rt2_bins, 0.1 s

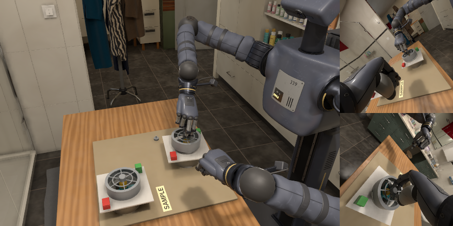R 464 -93 139, 22 -4 -97, 22 98 0, 14, tips 15 35 124, 24 65 125, 6 63 125, -10 43 56, -22 41 51. L 507 171 178, 4 -46 -89, -7 89 -46, 0, tips 21 -44 80, 18 -47 124, 6 -44 74, -10 -40 66, -22 -39 60. Base. Camera 837 703 757, -31 -79 -52, -93 37 -2

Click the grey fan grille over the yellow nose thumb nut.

0 128 128 128 129 132 132 255 128 128 128 128 128 128 128 128 128 128 128 128 128 128 128 128 128 128 128 128 128 255 128 128 128 128 128 128 128 128 128 128 128 128 128 128 128 128 128 128
